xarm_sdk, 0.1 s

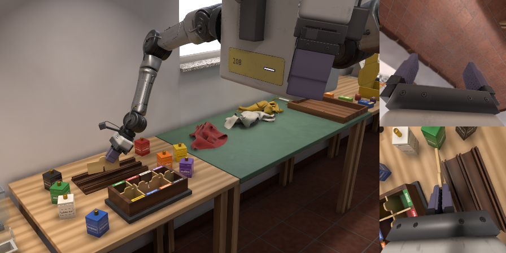R 308 -540 133, 64 -10 -76, -16 -99 0, 4. L 429 420 670, 19 -2 -98, -77 -62 -13, 94. Camera 797 691 785, -54 -76 -37, -81 58 0
right.set_servo_cartesian([307.6, -539.8, 132.5, 180.0, -40.3, -9.0])
right.set_gripper_position(38)
left.set_servo_cartesian([428.6, 419.5, 669.5, -172.3, -7.7, -52.0])
left.set_gripper_position(850)

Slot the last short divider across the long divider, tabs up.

right.set_servo_cartesian([297.4, -515.9, 139.5, 180.0, -40.3, -18.5])
right.set_gripper_position(1)
left.set_servo_cartesian([428.5, 419.6, 669.6, -172.3, -7.7, -51.9])
